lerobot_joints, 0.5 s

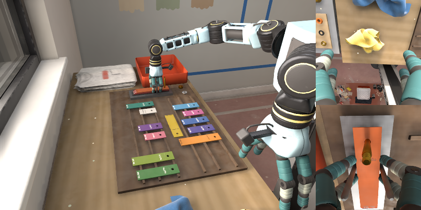R joints 58 75 -69 69 86 -78 -94, 452 -555 846, 0 0 -100, 4 100 0, 36, tips 19 -26 131, 19 25 131, -19 26 131, -19 -26 131. L joints 98 64 -78 113 -79 106 -38, 418 259 1072, 0 0 -100, 0 -100 0, 112, tips 19 66 131, 19 -66 131, -19 -66 131, -19 66 131. Torso joints 688. Base. Camera 704 509 1434, -20 -82 -54, -97 25 -1
{"right_j1.pos": 58.1, "right_j2.pos": 74.7, "right_j3.pos": -69.1, "right_j4.pos": 69.5, "right_j5.pos": 86.0, "right_j6.pos": -77.6, "right_j7.pos": -94.1, "right_grip.pos": 32, "right_thumb_x.pos": 18.6, "right_thumb_y.pos": -26.4, "right_thumb_z.pos": 130.8, "right_index_x.pos": 18.6, "right_index_y.pos": 25.4, "right_index_z.pos": 130.9, "right_middle_x.pos": -18.6, "right_middle_y.pos": 25.8, "right_middle_z.pos": 130.8, "right_ring_x.pos": -18.6, "right_ring_y.pos": -26.0, "right_ring_z.pos": 131.1, "left_j1.pos": 98.5, "left_j2.pos": 63.8, "left_j3.pos": -78.4, "left_j4.pos": 113.4, "left_j5.pos": -78.6, "left_j6.pos": 106.0, "left_j7.pos": -38.4, "left_grip.pos": 100, "left_thumb_x.pos": 18.6, "left_thumb_y.pos": 66.1, "left_thumb_z.pos": 131.0, "left_index_x.pos": 18.6, "left_index_y.pos": -66.1, "left_index_z.pos": 131.0, "left_middle_x.pos": -18.6, "left_middle_y.pos": -66.1, "left_middle_z.pos": 131.0, "left_ring_x.pos": -18.6, "left_ring_y.pos": 66.1, "left_ring_z.pos": 131.0, "t1.pos": 688.3, "forward.pos": 0.0, "left.pos": 0.0, "turn_left.pos": 0.0}

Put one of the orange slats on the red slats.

{"right_j1.pos": 58.0, "right_j2.pos": 74.7, "right_j3.pos": -69.1, "right_j4.pos": 69.5, "right_j5.pos": 86.0, "right_j6.pos": -77.6, "right_j7.pos": -94.1, "right_grip.pos": 39, "right_thumb_x.pos": 18.6, "right_thumb_y.pos": -30.6, "right_thumb_z.pos": 130.8, "right_index_x.pos": 18.6, "right_index_y.pos": 29.6, "right_index_z.pos": 131.0, "right_middle_x.pos": -18.6, "right_middle_y.pos": 30.0, "right_middle_z.pos": 130.8, "right_ring_x.pos": -18.6, "right_ring_y.pos": -30.8, "right_ring_z.pos": 131.2, "left_j1.pos": 98.5, "left_j2.pos": 63.8, "left_j3.pos": -78.4, "left_j4.pos": 113.4, "left_j5.pos": -78.6, "left_j6.pos": 106.0, "left_j7.pos": -38.4, "left_grip.pos": 100, "left_thumb_x.pos": 18.6, "left_thumb_y.pos": 66.1, "left_thumb_z.pos": 131.0, "left_index_x.pos": 18.6, "left_index_y.pos": -66.1, "left_index_z.pos": 131.0, "left_middle_x.pos": -18.6, "left_middle_y.pos": -66.1, "left_middle_z.pos": 131.0, "left_ring_x.pos": -18.6, "left_ring_y.pos": 66.1, "left_ring_z.pos": 131.0, "t1.pos": 688.3, "forward.pos": 0.1, "left.pos": 0.1, "turn_left.pos": 0.0}
